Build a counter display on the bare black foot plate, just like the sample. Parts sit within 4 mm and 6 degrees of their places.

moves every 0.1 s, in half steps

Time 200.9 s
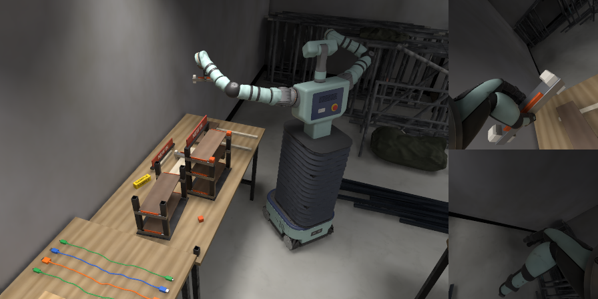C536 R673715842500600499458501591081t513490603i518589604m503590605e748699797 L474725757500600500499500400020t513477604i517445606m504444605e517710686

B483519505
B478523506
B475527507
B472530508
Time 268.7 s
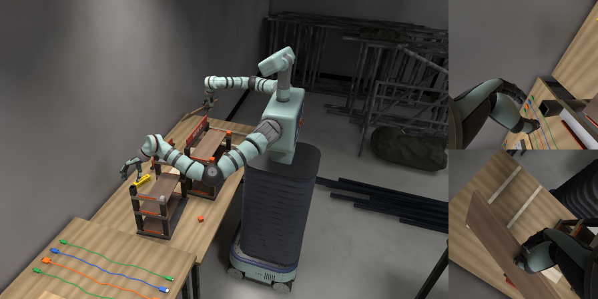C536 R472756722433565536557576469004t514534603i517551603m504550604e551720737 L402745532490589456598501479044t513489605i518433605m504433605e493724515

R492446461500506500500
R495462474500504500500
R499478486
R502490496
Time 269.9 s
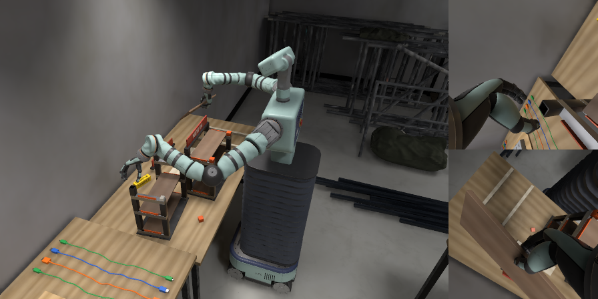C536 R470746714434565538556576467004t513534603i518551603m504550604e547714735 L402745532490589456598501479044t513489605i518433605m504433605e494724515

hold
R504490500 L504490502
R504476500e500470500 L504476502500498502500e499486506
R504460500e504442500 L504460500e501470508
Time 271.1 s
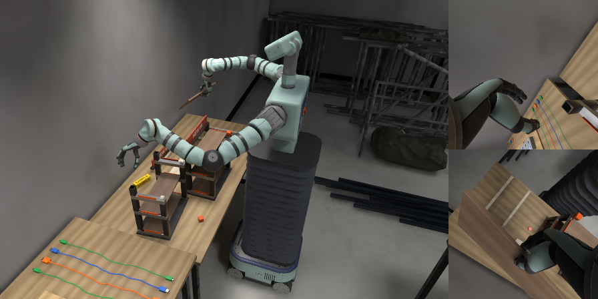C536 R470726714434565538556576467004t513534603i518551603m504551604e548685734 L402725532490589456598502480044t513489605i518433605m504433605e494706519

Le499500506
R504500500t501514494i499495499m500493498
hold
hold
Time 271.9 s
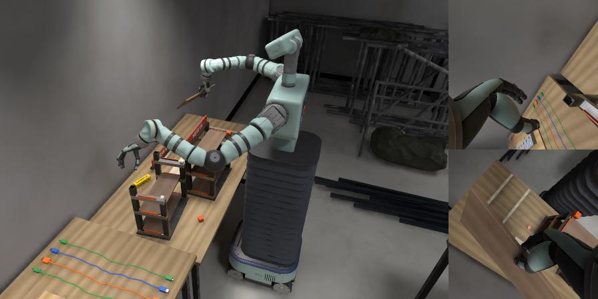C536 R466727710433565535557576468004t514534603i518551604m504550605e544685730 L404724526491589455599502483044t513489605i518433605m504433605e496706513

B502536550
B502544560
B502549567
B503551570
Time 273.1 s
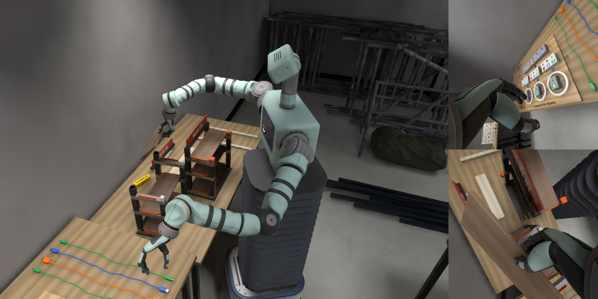C536 R426726599424565503565576498004t514534603i518551604m504550605e486685655 L453725406512590457596502529044t513489605i518433605m504433605e540706440

hold
hold
hold
hold
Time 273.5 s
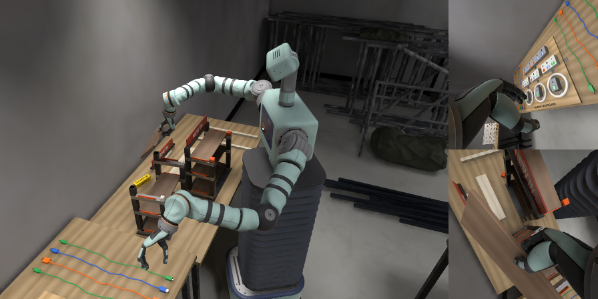C536 R425726602424565502565576497004t514534603i518551604m504550605e486685655 L452724409512589456596502529044t513489605i518433605m504433605e540706440

Rm500492497
hold
hold
hold
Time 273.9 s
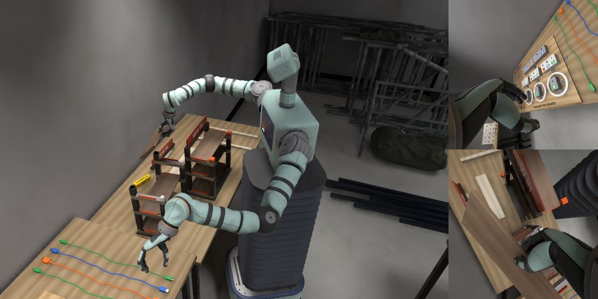C536 R426726600424565503565576498004t514534603i518551604m504550605e486685655 L452725407512589457596502529044t513489605i518433605m504433605e540706440

R507496487500502500500
R510496461500504498500
R516496436500508498500
R520496416500510496500
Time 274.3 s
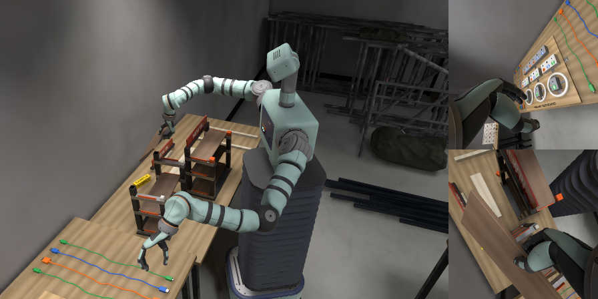C536 R427726593425566505566575495004t514534603i518551604m504550605e483684649 L452725408512589457596502529044t513489605i518433605m504433605e540706440

R523494405500512496500
R522494401498512496500
R523496403498512496500
R523498411498512496500
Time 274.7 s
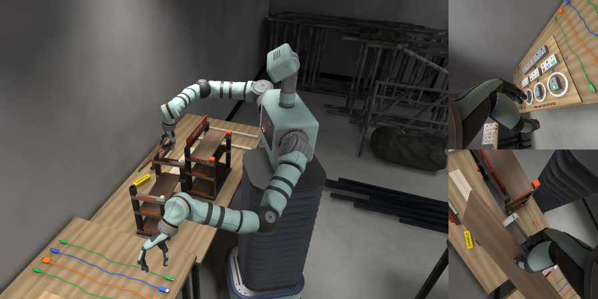C536 R431726571428569512568573489004t514534603i518551604m504550605e478682631 L452725408512589457596502529044t513489605i518433605m504433605e540706440

R519512428498510498500
R515528444500506498500
R509542467
R507548487498502500500
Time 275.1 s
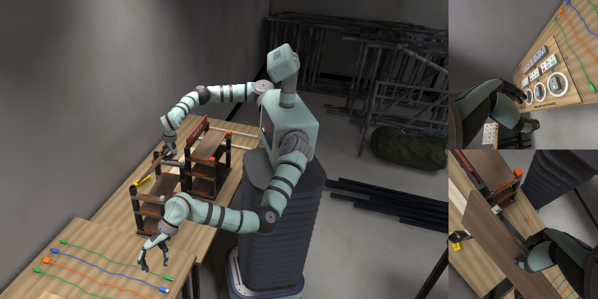C536 R434733558431570516569571485004t514534603i518551604m504550605e477684618 L452725408512589457596502529044t513489605i518433605m504433605e540706440

R504534498
R502514504
R504502504
R504498502
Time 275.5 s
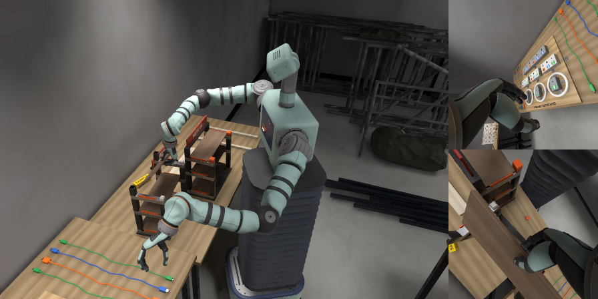C536 R434738558431570515569571484004t514534603i518551604m504550605e477688618 L452725408512589457596502529044t513489605i518433605m504433605e540706440

R502498502
hold
hold
hold
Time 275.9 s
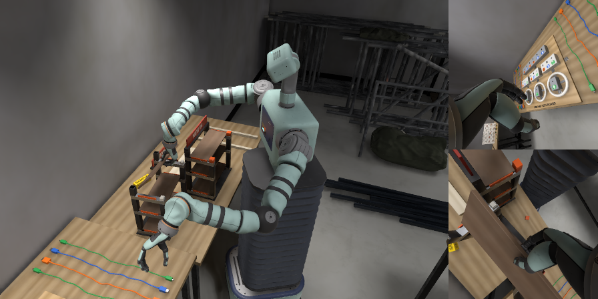C536 R434738557431570515569571484004t514534603i518551604m504550605e478688618 L452725408512589457596502529044t513489605i518433605m504433605e540706440

R495506507500496500500
R485518510500494500500
R479522510502494500500
R481522508502494500500
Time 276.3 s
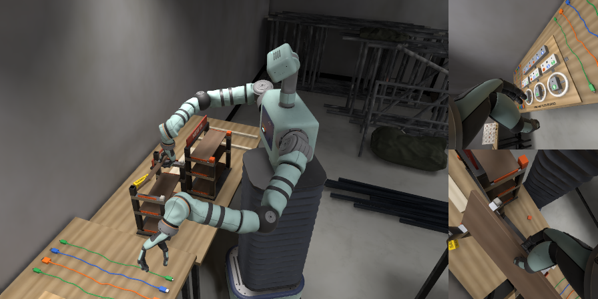C536 R432742558431571514569571486004t514534603i518551604m504550605e478691617 L452725408511589457596502529044t513489605i518433605m504433605e540706440

R489520507500494502500
R496516504
R500510504
R504506504500500500500
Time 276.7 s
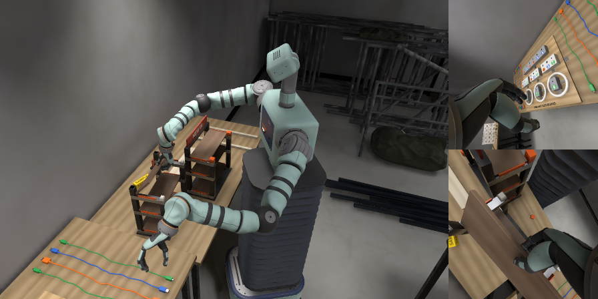C536 R429747559430570512569571489004t513534603i518551604m504550605e478694617 L452725408512589457596502529044t513489605i518433605m504433605e540706440

hold
R502498502
hold
hold
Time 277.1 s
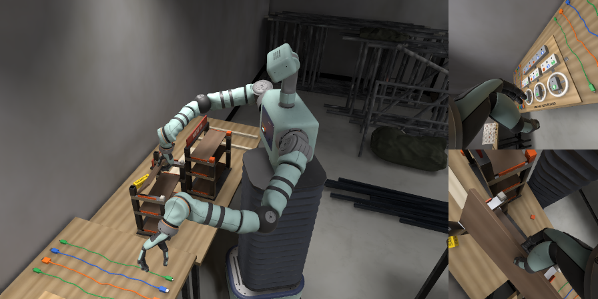C536 R429747559430571512570571489004t513534603i518551604m504550605e478694616 L452725408512589457596502529044t513489605i518433605m504433605e540706440

hold
R502496502
R502498502t499511496i500495499m500494497
R502498502t500504499i500498500m500498499
R502498502t500499500i500501500m500501500
Ri500501500m500501500
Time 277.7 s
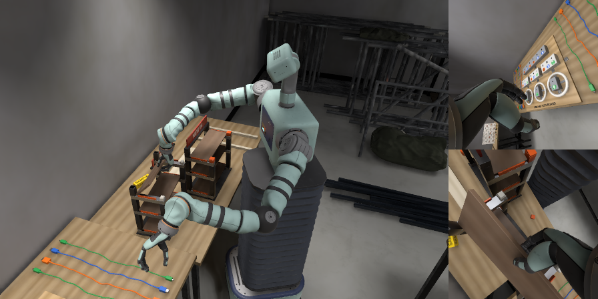C536 R429748559430570512570571489007t513532604i518552605m504551605e479694616 L452725408511589457596502529044t513489605i518433605m504433605e540706440

Rt500499500i500502500m500502500
Rt500498500i500502500m500502500
Rt500492500i500506500m500506500
Rt500488500i500511500m500509499
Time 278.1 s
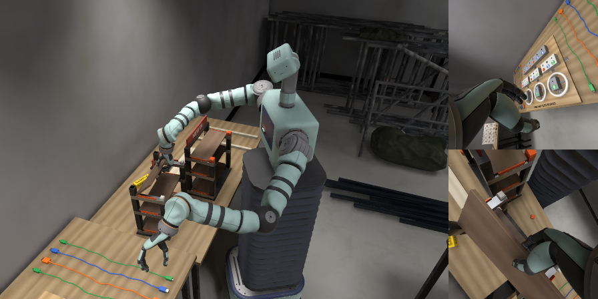C536 R429748559430570512570571489016t513528604i518557605m504556605e479694616 L452725408512589457596502529044t513489605i518433605m504433605e540706440

Ri500512500m500508499
Rt499493500m500506499
Ri500501501m500502500
Ri500496500
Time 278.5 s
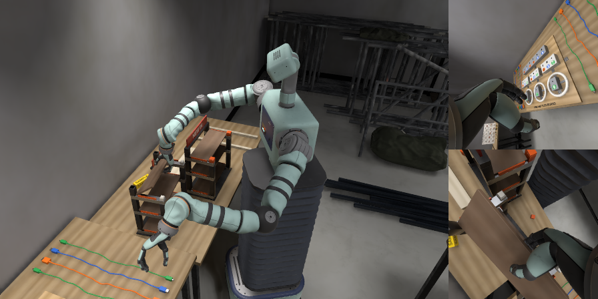C536 R429748559430570512570571489034t513519604i518566605m503565605e479694616 L452725408512589457596502529044t513489605i518433605m504433605e540706440

R504500502i500494500m500498500
R510508501498506500500m500497500
R518516500498512500500i499496500m500497500
R520522500498510500500m500497500
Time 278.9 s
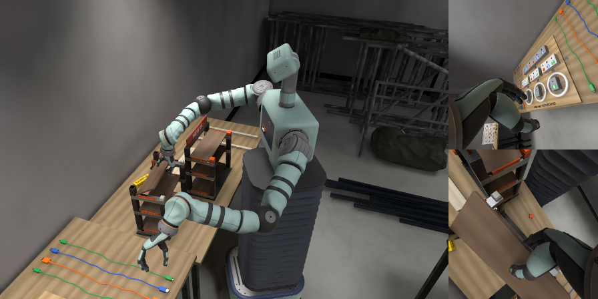C536 R431750559430570514569571485031t513519604i518562605m503562605e479696616 L452725408512589457596502529044t513489605i518433605m504433605e540706440

R518526500i500497500
R514528501i500498500
R512526501
R510522501
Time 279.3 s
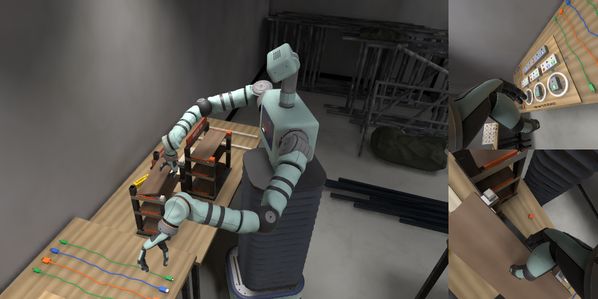C536 R433757558431570515569571484029t513519604i518560605m503560605e480699616 L452725408512589457596502529044t513489605i518433605m504433605e540706440

R508520501
R506520501
R504520502
R504520502
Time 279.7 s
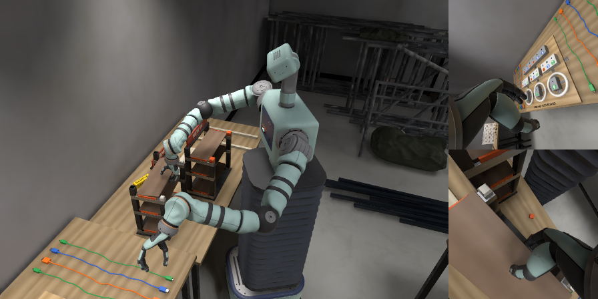C536 R434763558431571515569571484029t513519604i518560605m503560605e480702616 L452725408511589457596502529044t513489605i518433605m504433605e540706440

R504518502
R504510502
R506504501i501500500
R522500500
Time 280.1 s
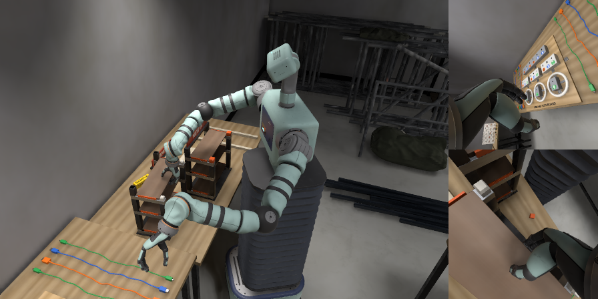C536 R435765558431570515569571484029t513519604i518560605m503560605e481704615 L452725408512589457596502529044t513489605i518433605m504433605e540706440

R538498496i500501500
R530496497
R516496498
R508496501
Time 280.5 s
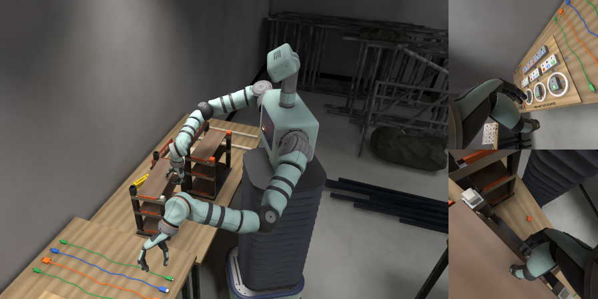C536 R441765556431570515569571484029t513519604i518560605m503560605e481704617 L452725408511589457596502529044t513489605i518433605m504433605e540706440

hold
R502498502
R504498502
hold
hold
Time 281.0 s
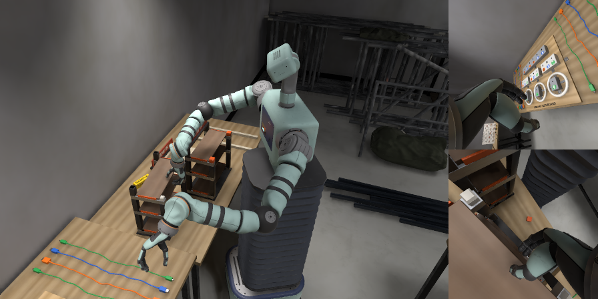C536 R441765556431570515569571484029t513519604i518560605m503560605e481704617 L452725408511589457596502529044t513489605i518433605m504433605e540706440

hold
Re504514496
Re512534497
Re520548494
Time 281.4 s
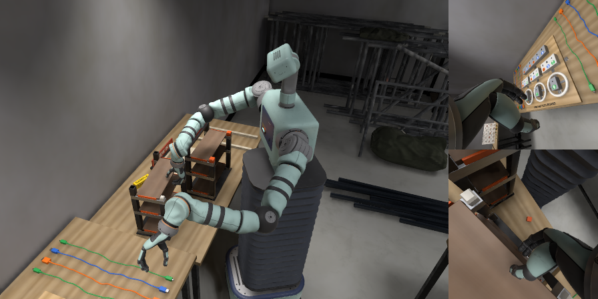C536 R441765556431571515569571484029t513519604i518560605m503560605e482708617 L452725408512589457596502529044t513489605i518433605m504433605e539706440

R502496502e523552490
Re523544488
hold
hold
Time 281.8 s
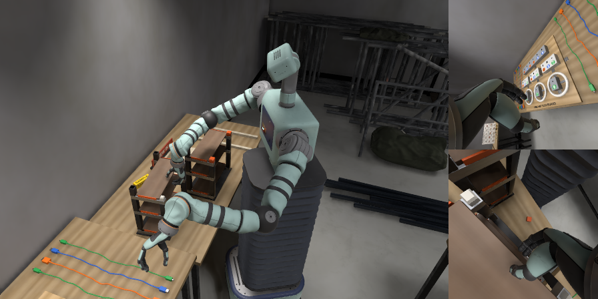C536 R441765556431571515569571484029t513519604i518560605m503560605e486716615 L452725408511589457596502529044t513489605i518433605m504433605e540706440

hold
hold
R502474516498506498500t500497500i500502500m500503500
R499448534493514495500t500492500i500507500m500508500
R499436566487528491500
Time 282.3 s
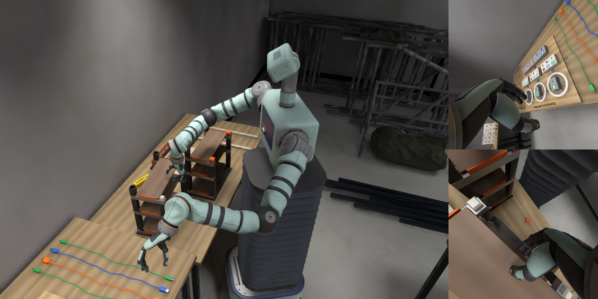C536 R441760560433572517569569479035t512516604i518563605m503563605e485714619 L452725408511589457596502529044t513489605i518433605m504433605e540706440

R498434599479544486500
R496434617474552484500
R494434621473554487500e517478611
R496436621471554489500e529482612
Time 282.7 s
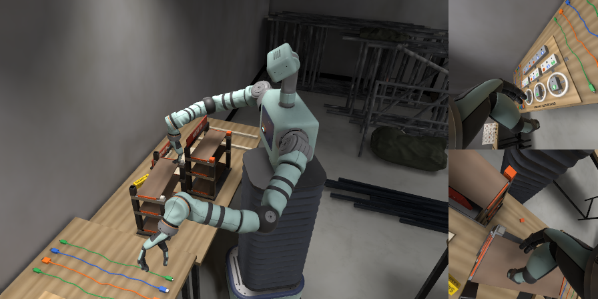C536 R440746583448582524561556444044t512511604i518567605m503568605e486709643 L452725408511589457596502529044t513489605i518433605m504433605e540706440

R498436621469554493500
R498438623470554497500
R500444625470554499500
R507472628478554496500
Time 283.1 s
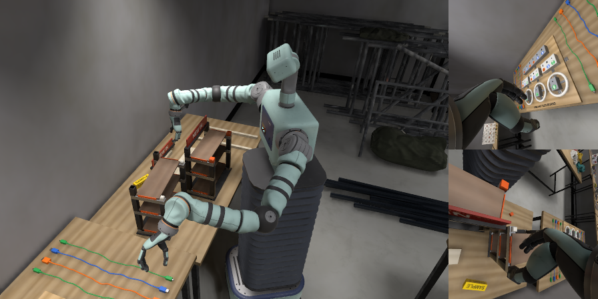C536 R440734609460589523533537413044t512511604i518567605m503568605e497704667 L452725408511589457596502529044t513489605i518433605m504433605e540706440

R513504629483554494500e576498577
R516530625489552491500e575506563
R520548619493548489500e569504551
R523560614495544486500e564506542
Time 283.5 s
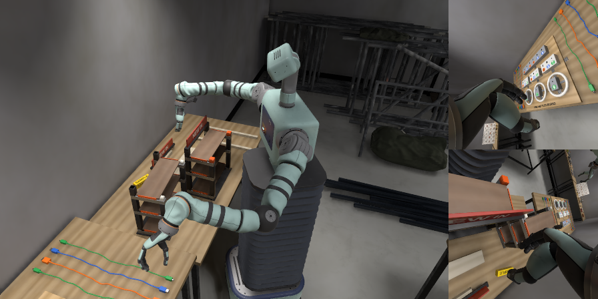C536 R444740636476593526498527404044t512511604i518567605m503568605e514704682 L452725408511589457596502529044t513489605i518433605m504433605e539706440

R525564610497542486500e559508532
R525566610495542486500
R525564612493542487500
R525566612493542487500
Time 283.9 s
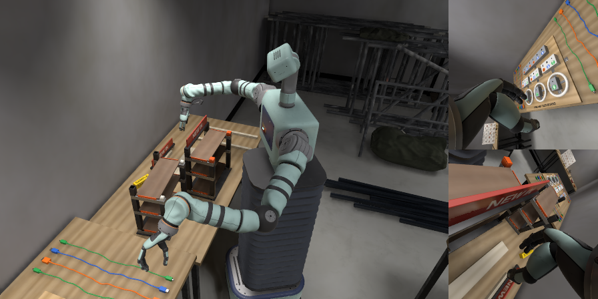C536 R449753658492596526474524406044t512511604i518567605m503568605e527705689 L452725408511589457596502529044t513489605i518433605m504433605e539706440

R525566610493542489500
R528570604491542491500
R533578593489542493500
R547592568488542497500
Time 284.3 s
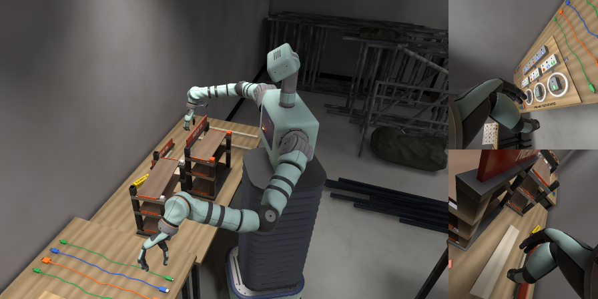C536 R456771684509598517444520420044t512511604i518567605m503568605e534710690 L452725408511589457596502529044t513489605i518433605m504433605e539706440

R560604540488540503500
R566610516489536507500
R568610499489532511500
R571610491491530513500
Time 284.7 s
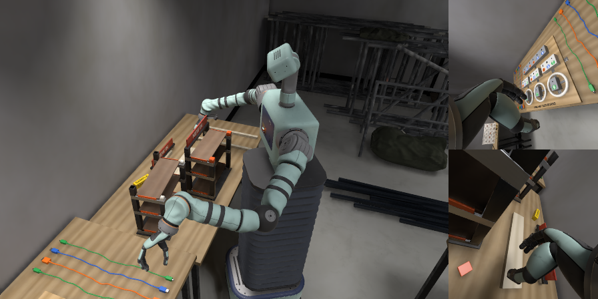C536 R469795689508600505423510437044t512511604i518567605m503568605e547722687 L452724408511589457596502529044t513489605i518433605m504433605e539706440

R571608487493530513500
R561594488495526511500
R547574491495520509500
R530544495497512506500
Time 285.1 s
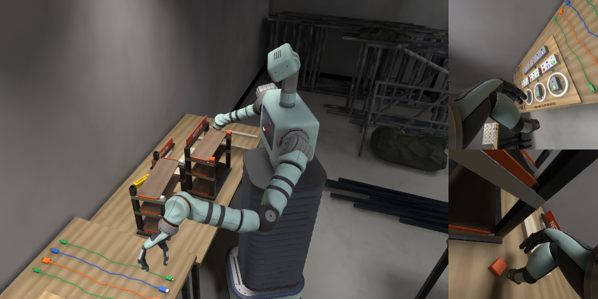C536 R482816687501600499412500453044t512511604i518567605m503568605e559735679 L452725408511589457596502529044t513489605i518433605m504433605e539706440

R514516497500506502500
R506502499
R502500500500500500500
hold
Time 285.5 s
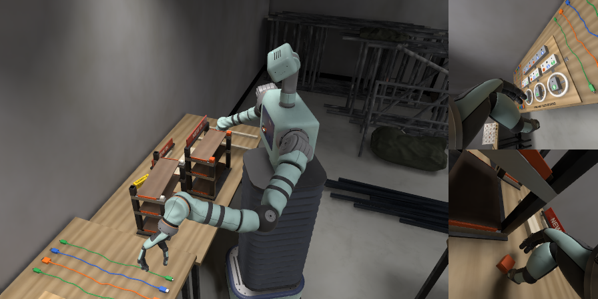C536 R484819686500600499410499456044t512511604i518567605m503568605e560736677 L452725408512589457596502529044t513489605i518433605m504433605e539706440

hold
R502496500
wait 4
R502496498
hold
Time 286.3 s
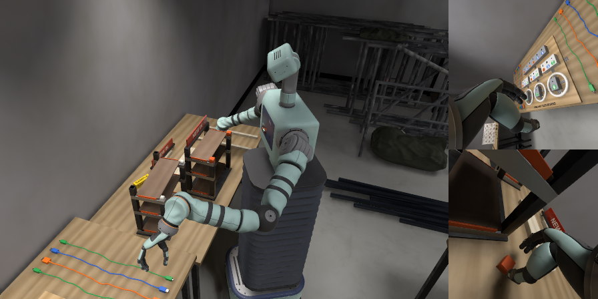C536 R484819686500600499410499455044t512511604i518567605m503568605e561736677 L452725408512589457596502529044t513489605i518433605m504433605e539706440

hold
hold
R504516500502504500500
R508536499502506500500
R508542499502504500500
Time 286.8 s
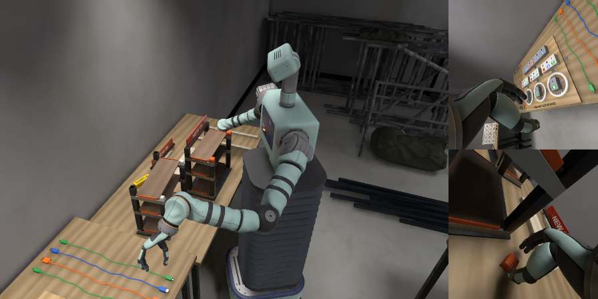C536 R485823686500600499409500458044t512511604i518567605m503568605e560738675 L452725408512589457596502529044t513489605i518433605m504433605e539706440

R504538500t500503500i500497500m500498500
R502524500t500509500i500492500m500492500
Rt500512500i500488500m500488500
Rt500511500i500488500m500488500
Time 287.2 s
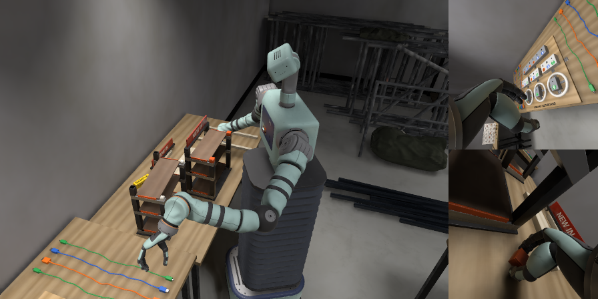C536 R485829686500600500409500458030t512518604i518560605m503561605e556741672 L452725408512589457596502529044t513489605i518433605m504433605e539706440

Rt500509500i500494500m500489500
Rt500498500i500499499m500495500
Rt501502499i500496499m500500499
Rt501510497i500492498m500499498
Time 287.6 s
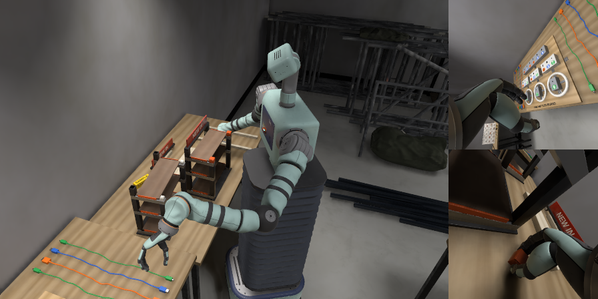C536 R485829686500600500409500458023t513519604i518555605m503554606e556741672 L452725408512589457596502529044t513489605i518433605m504433605e539706440

Rt501517495i499490497m500498498
Ri499490497m500496499
Rt502516496i499489497m500495499
Rt502515496
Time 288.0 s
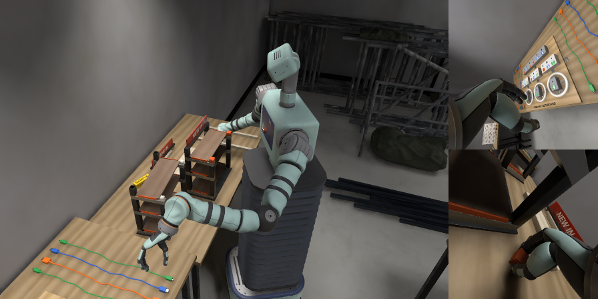C536 R485829686500600500409500458020t512522604i517554605m503555605e556741672 L452725408512589457596502529044t513489605i518433605m504433605e539706440

hold
hold
R502472500
R500442500
